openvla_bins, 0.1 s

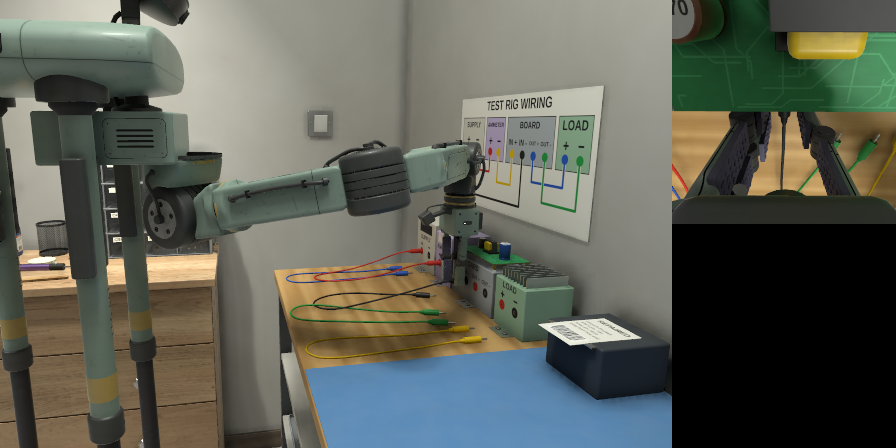R 254 108 1082, 0 98 20, 20 19 -96, 26. Base. Camera 1194, 0 -98 -19

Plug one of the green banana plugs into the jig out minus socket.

122 117 122 128 130 128 55 128 128 128
